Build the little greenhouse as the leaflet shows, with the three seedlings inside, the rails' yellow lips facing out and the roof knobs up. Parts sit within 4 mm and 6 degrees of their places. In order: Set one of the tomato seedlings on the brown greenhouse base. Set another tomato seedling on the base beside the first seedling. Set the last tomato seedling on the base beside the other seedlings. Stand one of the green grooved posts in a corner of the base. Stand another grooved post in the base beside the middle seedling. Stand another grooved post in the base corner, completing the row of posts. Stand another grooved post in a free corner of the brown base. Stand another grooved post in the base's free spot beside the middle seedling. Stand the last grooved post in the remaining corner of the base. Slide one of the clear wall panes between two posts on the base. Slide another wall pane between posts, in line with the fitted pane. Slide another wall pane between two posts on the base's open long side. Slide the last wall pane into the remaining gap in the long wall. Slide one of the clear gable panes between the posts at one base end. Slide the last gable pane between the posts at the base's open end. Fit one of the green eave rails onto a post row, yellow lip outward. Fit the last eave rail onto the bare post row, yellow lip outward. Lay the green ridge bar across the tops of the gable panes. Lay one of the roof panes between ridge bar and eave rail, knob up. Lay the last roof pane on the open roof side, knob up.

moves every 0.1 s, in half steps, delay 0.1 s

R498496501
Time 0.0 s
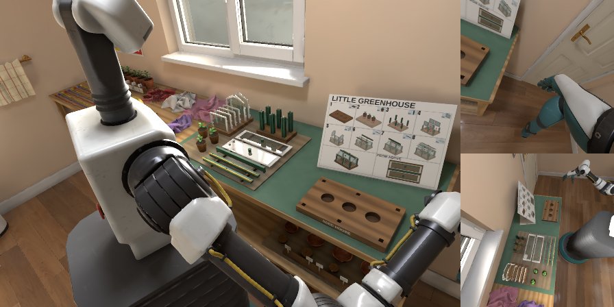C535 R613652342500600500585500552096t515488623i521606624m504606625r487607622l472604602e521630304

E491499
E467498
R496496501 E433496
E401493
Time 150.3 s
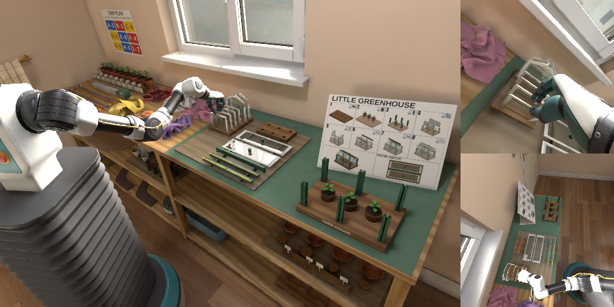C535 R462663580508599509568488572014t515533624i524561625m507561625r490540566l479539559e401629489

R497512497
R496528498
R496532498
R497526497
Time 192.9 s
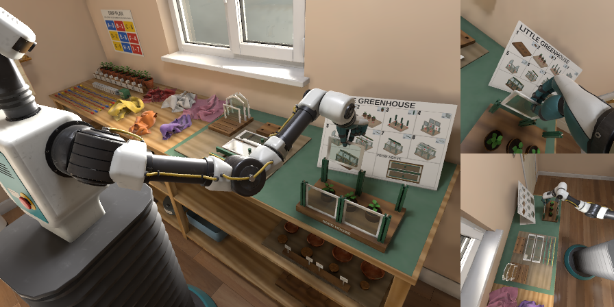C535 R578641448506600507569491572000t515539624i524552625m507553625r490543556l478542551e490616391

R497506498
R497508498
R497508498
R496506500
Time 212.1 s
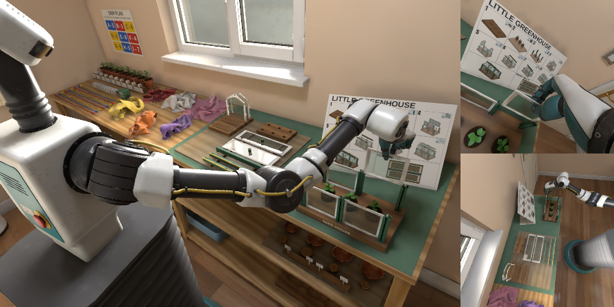C535 R601641427509599510567487573000t515539624i523552625m506552625r490543556l478542551e510612372

R497506498
R497504498
R496504500
R496504500
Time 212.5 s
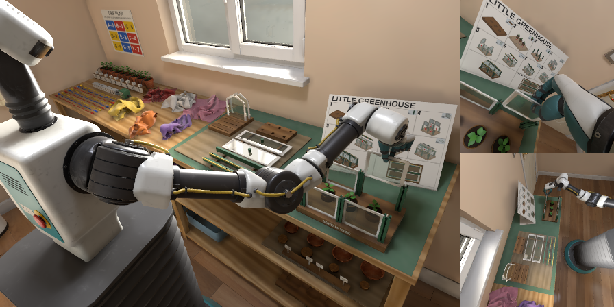C535 R601643427509599510567487573000t515539624i523552625m506552625r490543556l478542551e509613372

hold
hold
R494496499
hold
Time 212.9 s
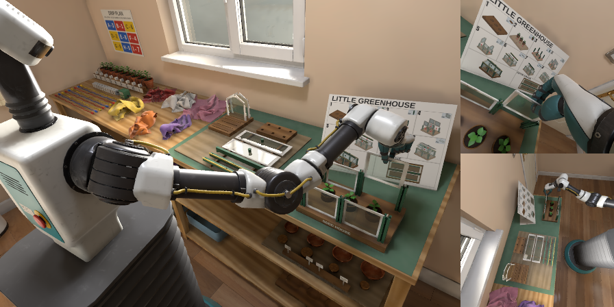C535 R601644427509599510567487573000t515539624i523552625m506552625r490543556l478542551e509613372

hold
hold
hold
R497510498
R497526498
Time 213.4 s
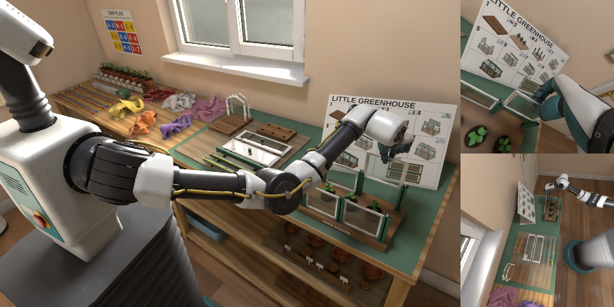C535 R601644427509599510567487573000t515539624i523552625m506552625r490543556l478542551e509614372

R496538500
R497542501
R496546500
R497548498
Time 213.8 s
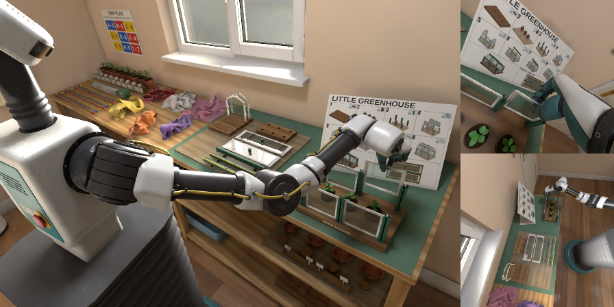C535 R601654427509599510567487573000t515539624i523552625m506552625r490543556l478542551e508615373

R497542498
R496534500
R494526499
R494520499
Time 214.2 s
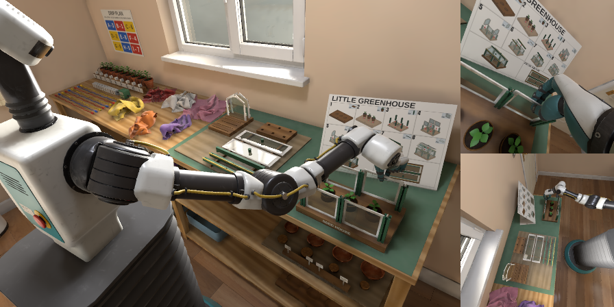C535 R601664427509599510567487573000t515539624i523552625m506552625r490543556l478542551e507616375

R497512498500502500500
R497504498
hold
R496496500
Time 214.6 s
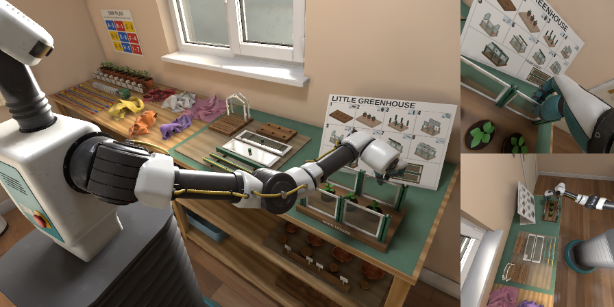C535 R601666427509599510568487572000t515539624i523552625m506552625r490543556l478542551e507616375

hold
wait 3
R494496499
R492496498
hold
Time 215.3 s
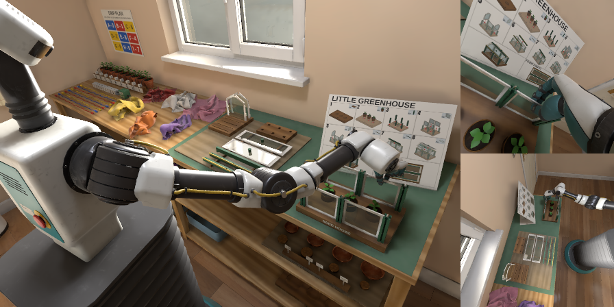C535 R602666427509599510568487572000t515539624i523552625m506553625r490543556l478542551e507616376

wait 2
Rt500506498i499497499m500498499
Rt500499500i500499500m500499500
Rt500498500i500502500m500502500
Rt500496500i500504500m500504500
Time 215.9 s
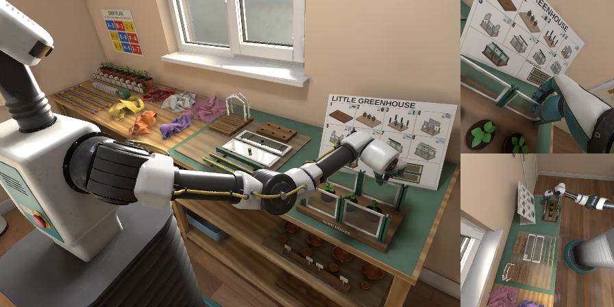C535 R601666427509599510568487572002t514536624i523552625m506553625r490543556l478542551e507617375

Rt500495500i501509500m500508500r500499502l500499501
Ri500508500r500499504l500498504
Rt501498500i500505500l500499503
Rr500499506l501499505
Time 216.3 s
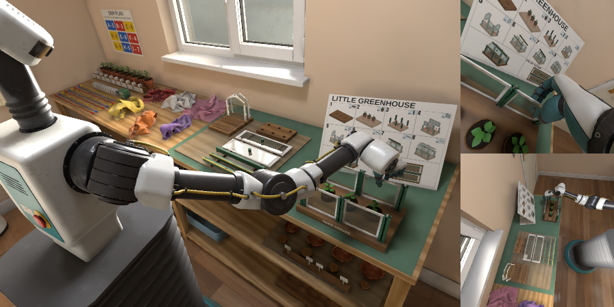C535 R601666427509599510568487572014t514532624i523561625m506560625r490541559l478540554e507617375

R496480500l501499504
R496456500r500499505l501499504
R485444505501504498500r500500502
R464446521503512495500r500500502
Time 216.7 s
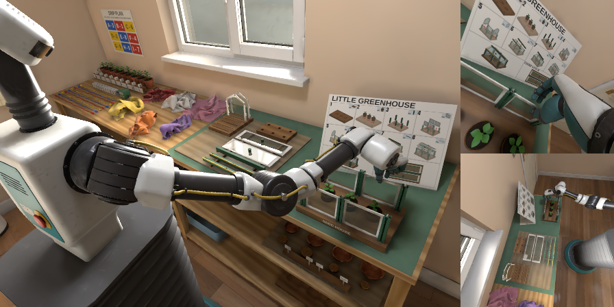C535 R601660427509599510569486571014t515532624i523561625m506561625r490540565l479539559e506618373

R449454535504518493500
R435456547508524491500
R428456555509528489500
R425460555508528491500
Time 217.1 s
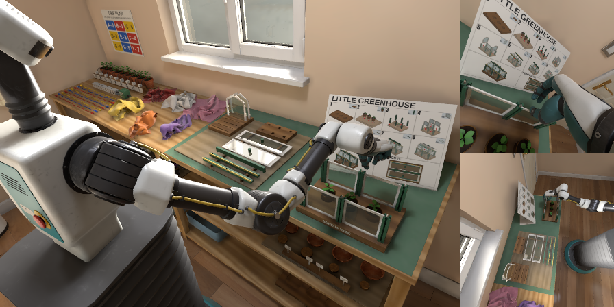C535 R590652435517598512577480560014t515532624i523561625m506561625r490540566l479539559e501627369

R431462552508528491500
R444468543505522491500
R455474532504516493500
R475484518502510497500
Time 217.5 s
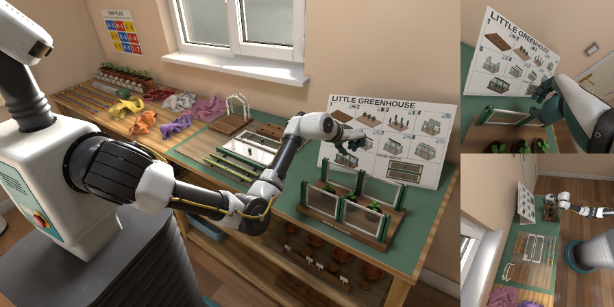C535 R578645445525596513585471544014t515532624i523561625m506561625r490540566l479539559e491636376

R490492506
hold
hold
hold
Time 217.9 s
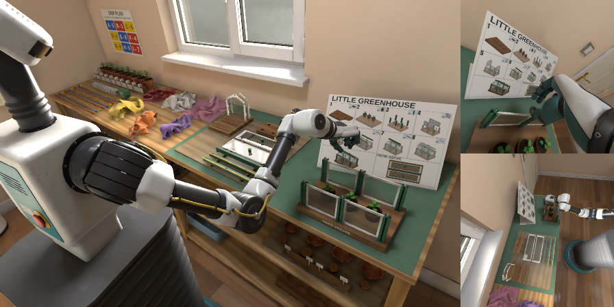C535 R576644447527596513586471541014t515532624i523561625m506561625r490540566l479539559e489637379

hold
R499498502
hold
hold
hold
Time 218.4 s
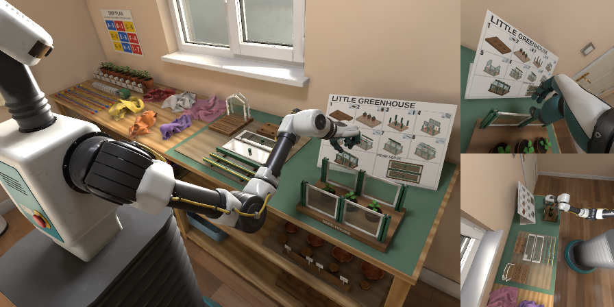C535 R576644447526596513586471542014t515532624i523561625m506561625r490540566l479539559e489637380

B502501502
B507504508
B513508516
B520513524
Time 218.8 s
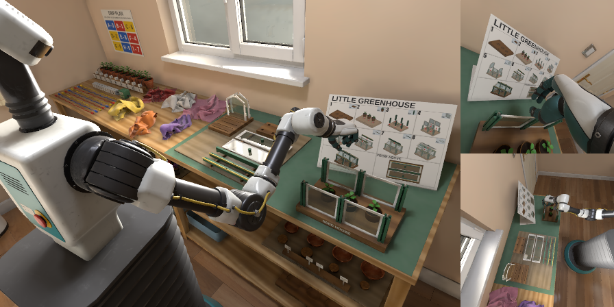C535 R574644454526596514585470544014t515532624i523561625m506561625r490540566l479539559e488637385

B527517532
B533520539
B538524546
B541527549
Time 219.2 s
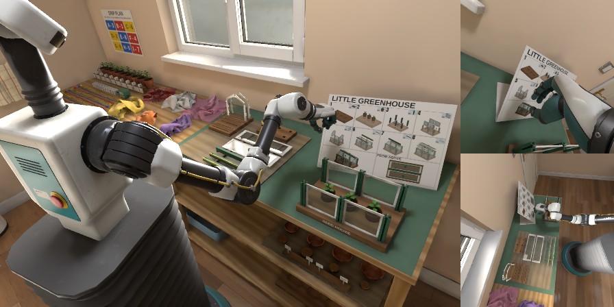C535 R565644485525596516580470552014t515532624i523561625m506561625r490540566l479539559e487637404

B544528553
B545529555
B545530555
B545530554
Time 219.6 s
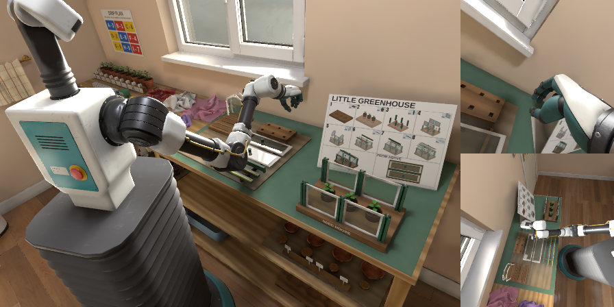C535 R544644534522596519571471564014t515532624i523561625m506561625r490540566l479539559e480637440

B543528552
B539525549
B535522543
B532520538
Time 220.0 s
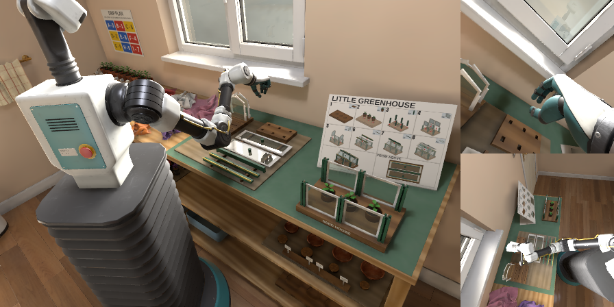C535 R516644577519596523560471574014t515532624i523561625m506561625r490540566l479539559e467637475

B526516530
B518511522
B511507514
B505503506
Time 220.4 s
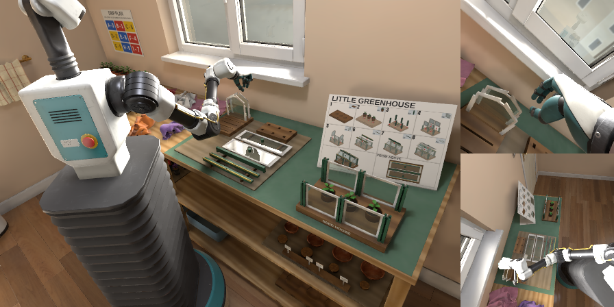C535 R498644598517596524554471579014t515532624i523561625m506561625r490540566l479539559e457637494

hold
hold
hold
hold
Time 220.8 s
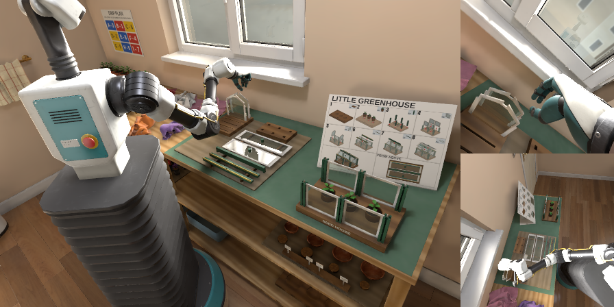C535 R498644599516596524554471579014t515532624i523561625m506561625r490540566l479539559e456637497

hold
hold
R498494497
hold
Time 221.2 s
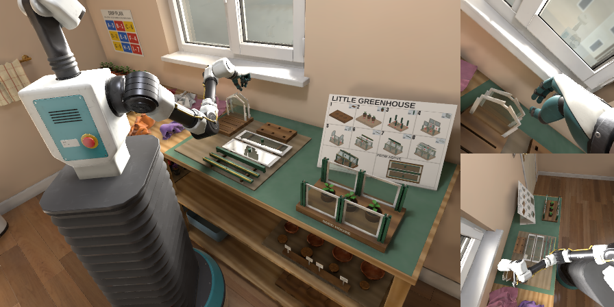C535 R497644599516596524553471579014t515532624i523561625m506561625r490540566l479539559e456637497

hold
hold
R482504505502506499500
R467512514502512499500
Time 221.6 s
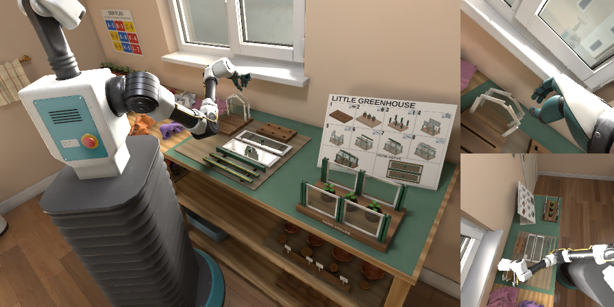C535 R497644599517595525555470578014t515532624i523561625m506561625r490540566l479539559e454637497

R456518520502516499500
R454518521501516497500
R460516518501514497500
R467512514502512499500
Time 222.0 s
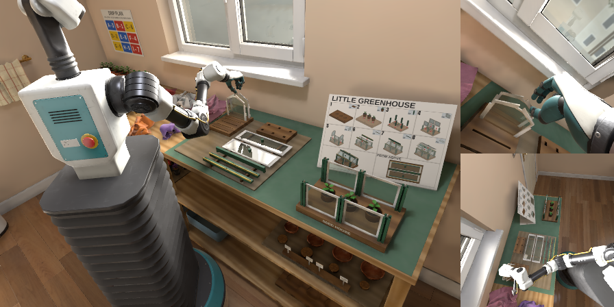C535 R488649604521595523563469571014t515532624i523561625m506561625r490540566l479539559e443638502

R481504506
hold
hold
hold
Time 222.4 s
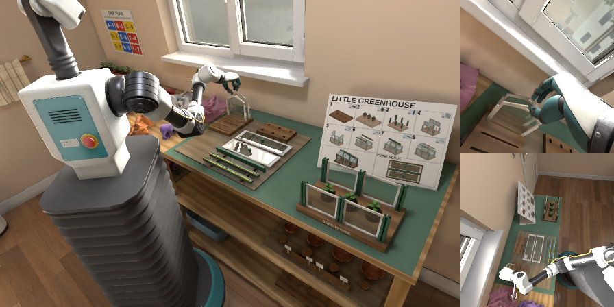C535 R486650605521595523565469569014t515532624i523561625m506561625r490540566l479539559e441638503

hold
R499514498
R498530497499502498500
R497538495
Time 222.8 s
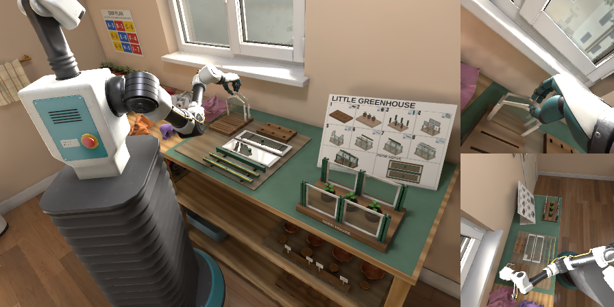C535 R486653605522595522565469569014t515532624i523561625m506561625r490540566l479539559e440638502

R496536497
R496530497
R496522497
R498510497
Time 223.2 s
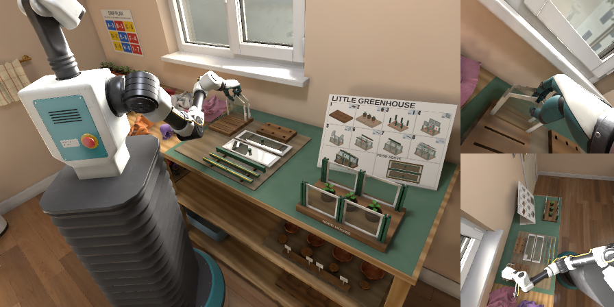C535 R486661605522595522565469569014t515532624i523561625m506561625r490540566l479539559e440640501

hold
hold
Rt500504500i500496500m501496500
hold
Rt500504500i500496500m500495500
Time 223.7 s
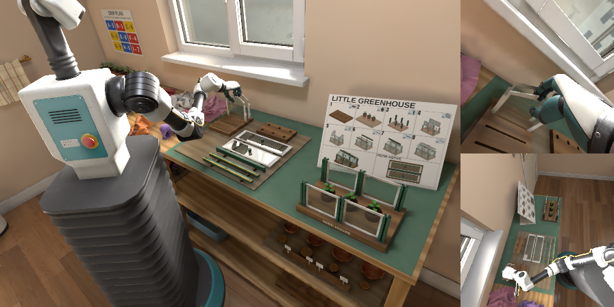C535 R486661604522595522565469569013t515533624i523561625m506560625r490540566l479539559e440640500

Rt500504500i500496500m500495500
Ri500496500m500495500
Rt500503500i500495500m500495500
Rt500499500i500495500m499500500
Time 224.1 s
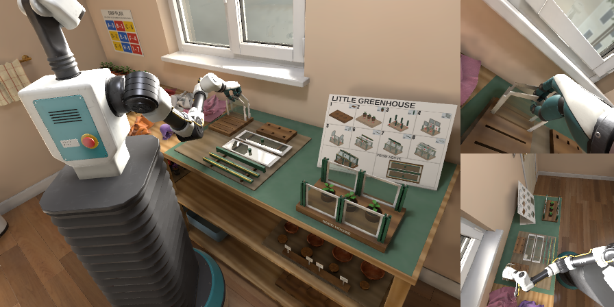C535 R486661604522595522565469569002t515537624i523555625m507554626r490540566l479539559e440640500

Rt500505498i500499499m499498498r500500499
Rt501511496i499497498m500496497r500500497l500501498
Rt501515495i499496498m500494497l501500497
Ri499495498r500500497l501500497
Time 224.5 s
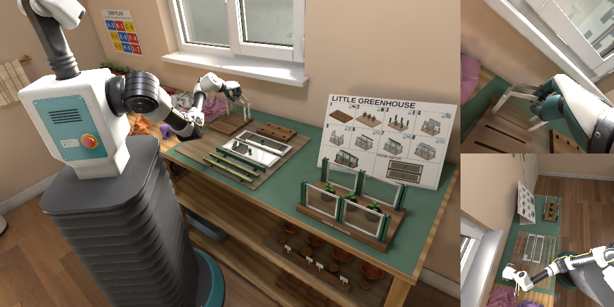C535 R486661604522595522565469569000t515538624i524553625m506553625r490540565l479539559e440640500

Rm499493497r500500497l501500498
Rr500500497l500500498
Ri498494498r500500497l500500498
Rr500500497l500500498
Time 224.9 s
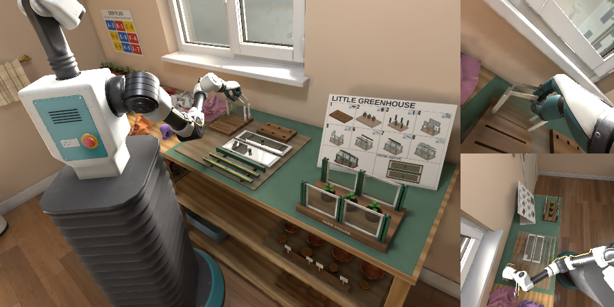C535 R486661604522595522565469569000t515539624i524553625m506553625r490540561l479539555e440640500

hold
R497492499499500503500r500501497l500501498
R497488499497500506500
R498486501495500507500
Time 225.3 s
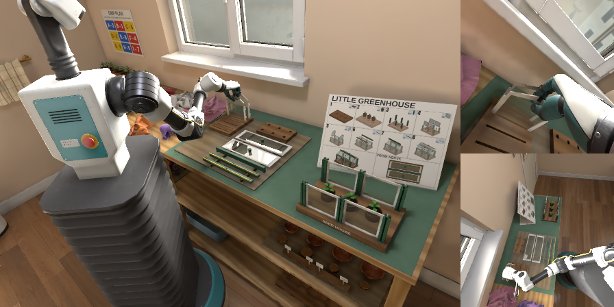C535 R485661605520596521566471569000t515539624i523553625m506553625r490541557l479540552e440639501

R499486498492500507500
R499486498492500507500t502512496r499501499l500501499
R500486500492500507500
R500486500492500507500
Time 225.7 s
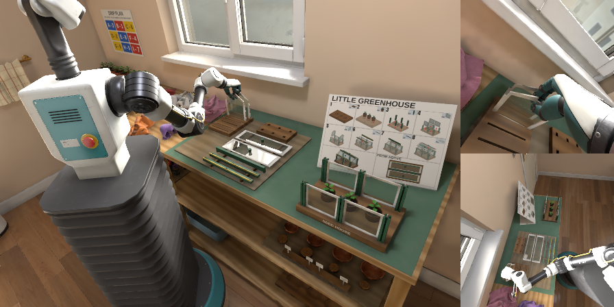C535 R485659605515598516567479571000t515539624i523553625m506553625r490542556l478541551e441636504

R500484500492500507500r500502499l500501500
R499484498492500507500
R499482498492500507500
R500478500491500509500
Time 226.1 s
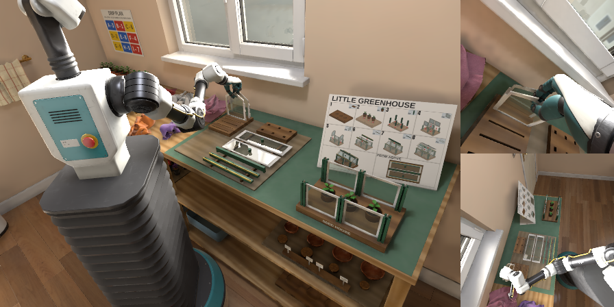C535 R486657605510599510568486572000t515539624i523553625m506552625r490543556l478542551e442633507

R502472499491500509500
R512460484494506506500
R525450466497512502500
R537442447500520500500
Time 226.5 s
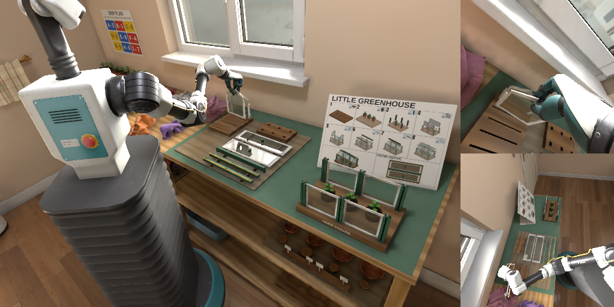C535 R488649602505600505571493570000t515539624i523553625m506552625r490543556l478542551e445630509

R547440435500526500500
R554440432499528498500
R555438431501528497500
R554440429501528497500
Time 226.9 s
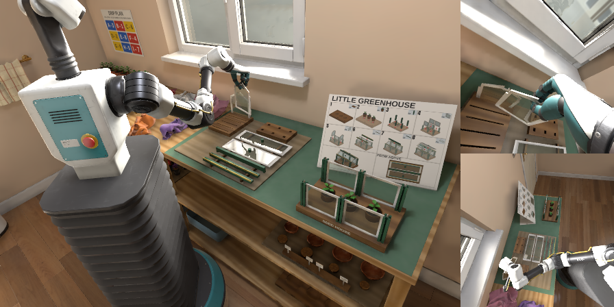C535 R500638588507600505583491555000t515539624i523553625m506552625r490543556l478542551e454630505

R553438430500528500500
R552438432500528500500
R549442436499526498500
R539452446499522498500
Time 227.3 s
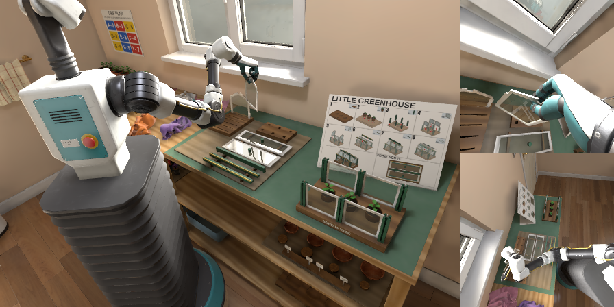C535 R511626574509600504592491537000t515539624i523553625m506552625r490543556l478542551e464627501

R530464458500516500500
R514478476500508500500
hold
hold
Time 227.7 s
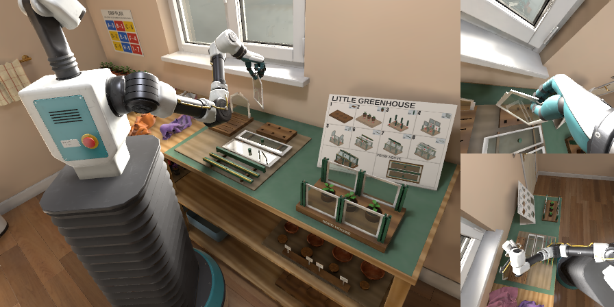C535 R515621568509600503595491530000t515539624i523553625m506552625r490543556l478542551e469625499

hold
Rt501513495i500495498m500495498 B498499497
B493496486
B485492472
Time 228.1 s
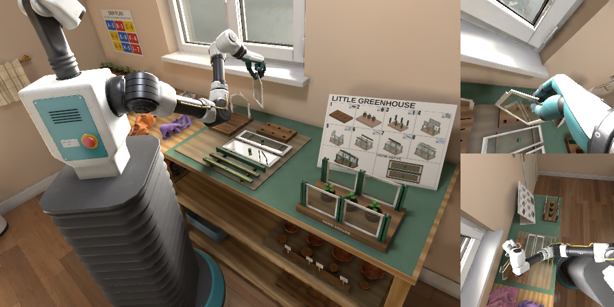C535 R518622566509600502595491528000t516539624i524553625m506552625r490543556l478542551e470625496

B477488458
B470485446
B466483438
B462481430
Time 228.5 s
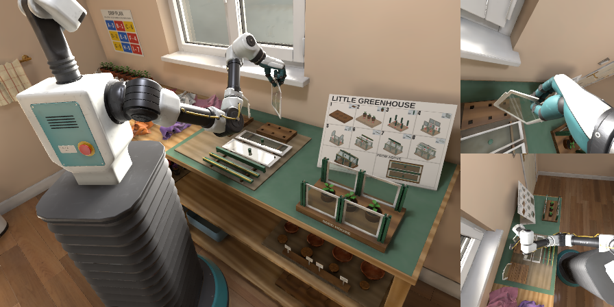C535 R541621529509600501599491513000t516539624i524553625m507552625r490543556l478542551e483625468

B460480427
B460481428
B462482432
B466484438
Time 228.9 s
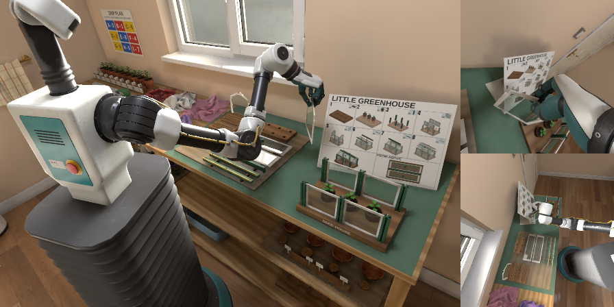C535 R560621481509600500599491494000t516539624i524553625m507552625r490543556l478542551e491625438

B472486448
B479489460
B486492474
B494497489
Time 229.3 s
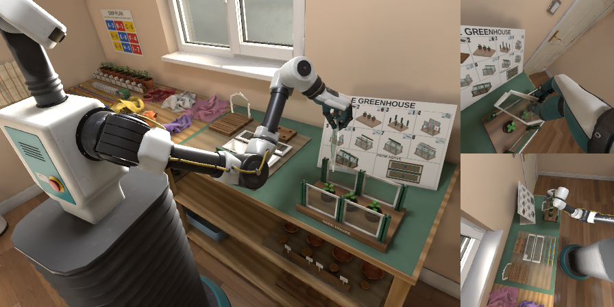C535 R568621441509600499597491479000t516539624i524553625m507552625r490543556l478542551e494625405

hold
hold
hold
hold
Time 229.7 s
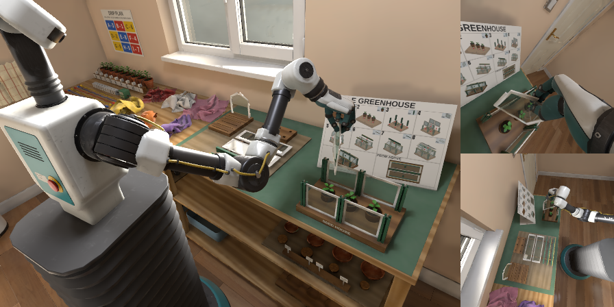C535 R569621441509600498597491479000t516539624i524553625m507552625r490543556l478542551e494625404

hold
hold
hold
hold
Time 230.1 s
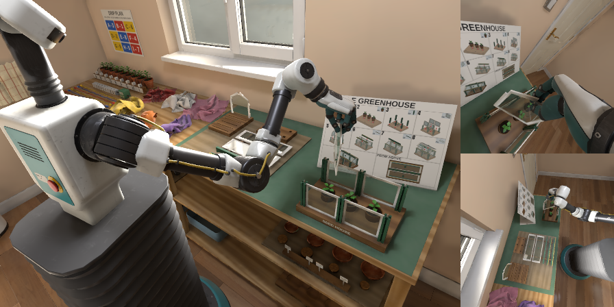C535 R569621440509600498597491479000t516539624i524553625m507552625r490543556l478542551e494625404

hold
hold
R512496479500508500500
R530496458498514499500
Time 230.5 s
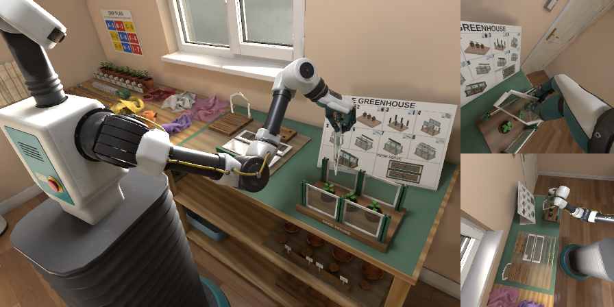C535 R570621439509600498597491477000t516539624i524553625m507552625r490543556l478542551e494625403

R546494439497520498500
R554496430497526498500
R557494425498528499500
R560494424498528496500
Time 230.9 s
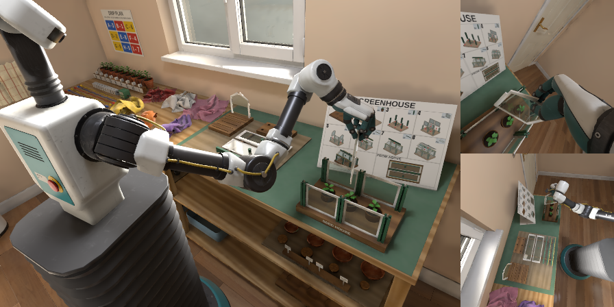C535 R582622425509599494591490461000t516539624i524553625m507552625r490543556l478542551e499619397

R559494421498528496500
R559496421497528498500
R558498423497528498500
R552504433498526496500
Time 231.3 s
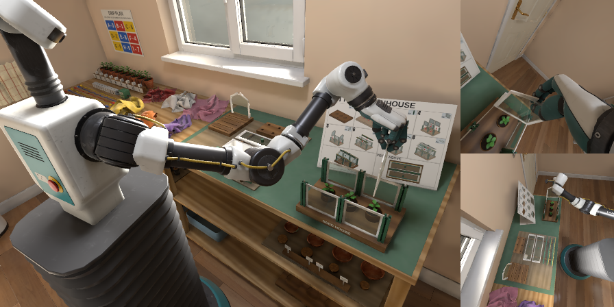C535 R594622410508599491583488445000t516539624i524553625m507552625r490543556l478542551e503613396

R535520454498518496500
R518532474497510498500
R505524489
hold
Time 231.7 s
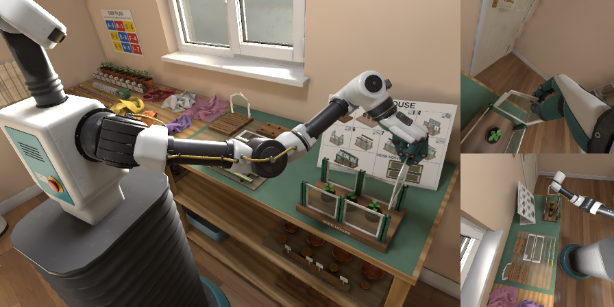C535 R601627401508599488575486436000t516539624i524553625m507552625r490543556l478542551e505608397

hold
hold
hold
hold
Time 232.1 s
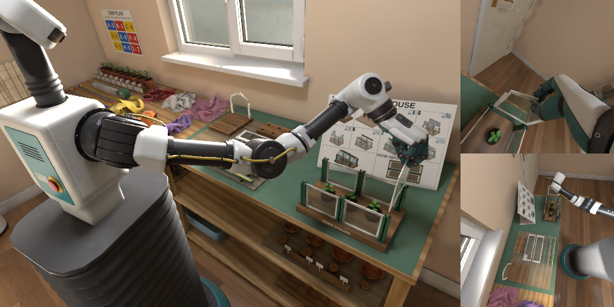C535 R601627401509599488575486436000t516539624i524553625m507552625r490543556l478542551e505608397

R496498500
R496500500499500497500t502513496i498495498m499494497
R496502500498502496500
R496500500
